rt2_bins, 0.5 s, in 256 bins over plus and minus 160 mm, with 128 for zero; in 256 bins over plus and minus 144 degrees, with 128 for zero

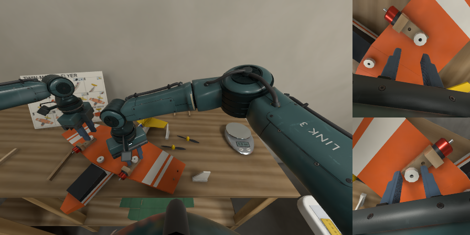R 375 153 99, 1 -1 -100, -57 82 -1, 34. L 470 357 134, 1 -2 -100, 100 1 1, 36. Base. Head 0 38. Camera 116 0 494, 79 0 -62, 0 -100 0

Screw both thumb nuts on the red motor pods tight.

0 128 129 128 128 129 178 176 136 136 128 128 128 185 171 128 128 128 128 128
